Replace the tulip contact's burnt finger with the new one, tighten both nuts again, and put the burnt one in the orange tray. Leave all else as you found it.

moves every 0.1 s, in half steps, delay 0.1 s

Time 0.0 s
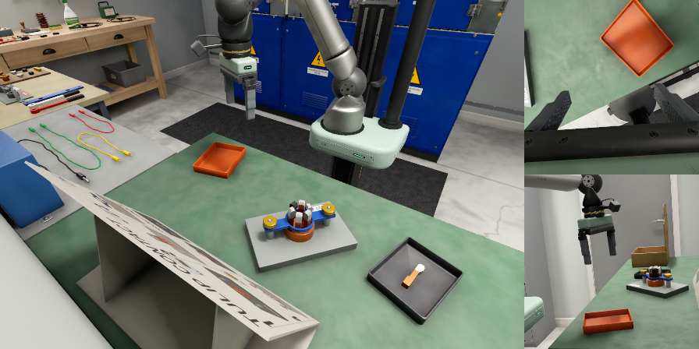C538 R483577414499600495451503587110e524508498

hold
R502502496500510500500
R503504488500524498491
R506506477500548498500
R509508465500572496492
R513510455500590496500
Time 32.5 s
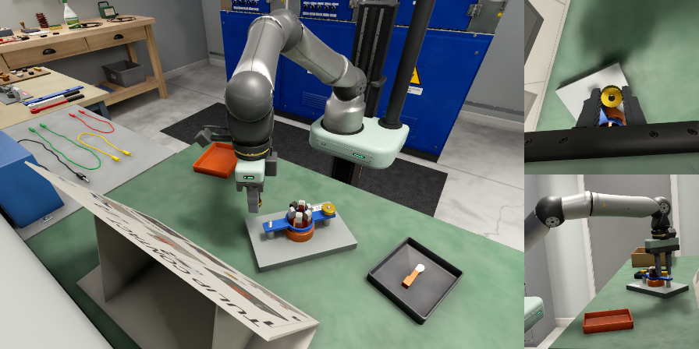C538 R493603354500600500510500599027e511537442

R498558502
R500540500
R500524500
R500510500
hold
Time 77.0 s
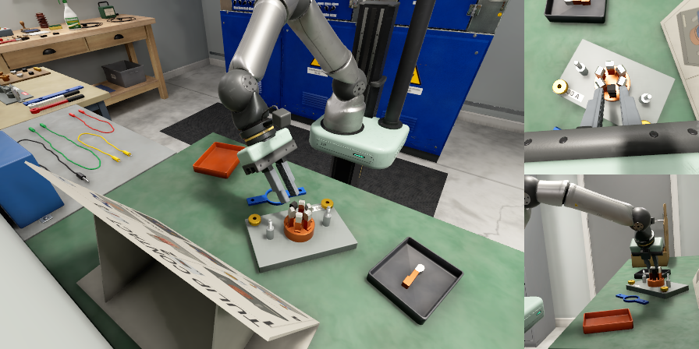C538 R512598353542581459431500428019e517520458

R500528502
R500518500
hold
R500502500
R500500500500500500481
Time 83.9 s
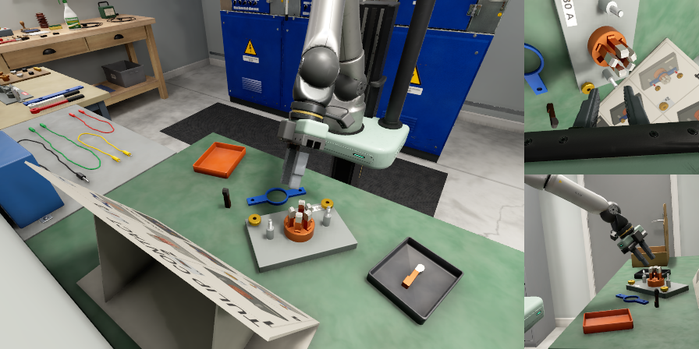C538 R513591355475583450542463417031e546502464

R554500470530420552500
R560502472532418552503
R558506472532418552500
R558508472532420552503
R558512470532420550500
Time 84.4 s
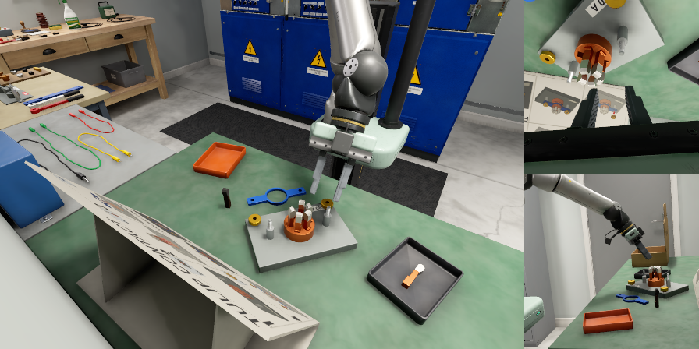C538 R529592347470583453595519474036e545504458

R558514470534418550500
R558516470534418550500e491526457
R558518470536420550500
R556522472538420549500
R558524472538418547503
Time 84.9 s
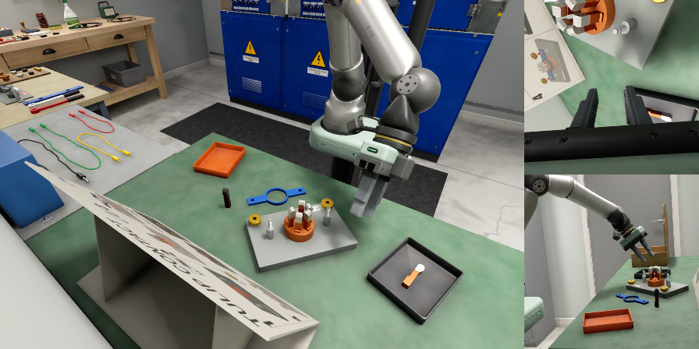C538 R545596339465583456563555555036e544511446

R556526472538418547500
R558528470540420547500
R560530470540420547500e512542443
R558530472539420545500
R552528474539426541500
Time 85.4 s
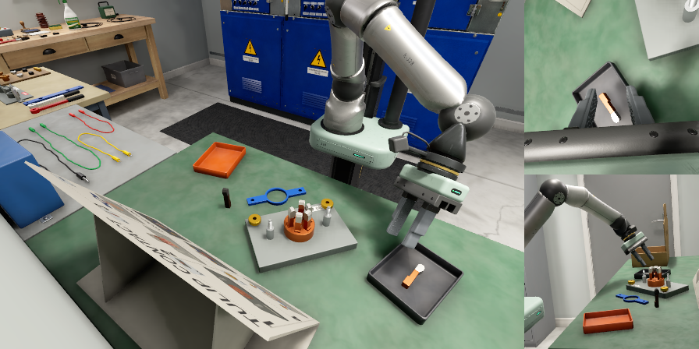C538 R562604330461582459478535591039e547521431

R546526477535434536500
R533518482526452526500
R519510491515472515500
R512506495507484508500
R504502498502492504500
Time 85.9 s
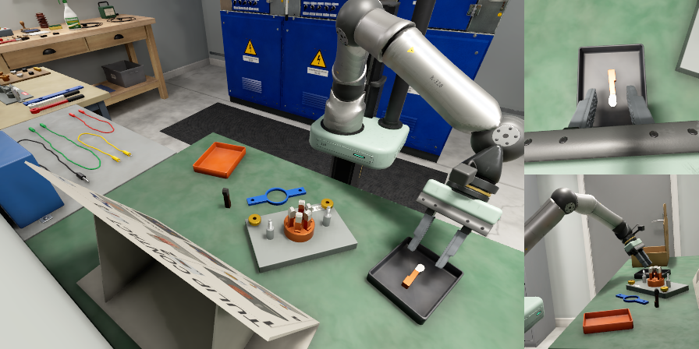C538 R571609326458582461434501575039e552529421

hold
hold
R500500500
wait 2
R500514500
R500528500
R500538500502498500500e493518486
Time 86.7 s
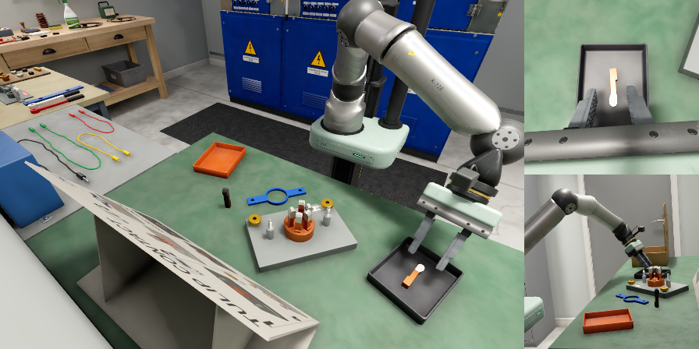C538 R572611325458582461432500573039e552529420

R500538500e493520486
R498530500
R502518500
R500508500
hold
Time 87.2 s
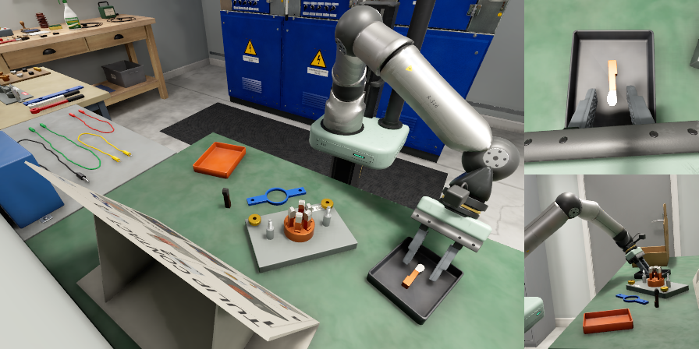C538 R572619325459582461431500573039e551533418

R500500500
R500500500500500500461
hold
hold
hold
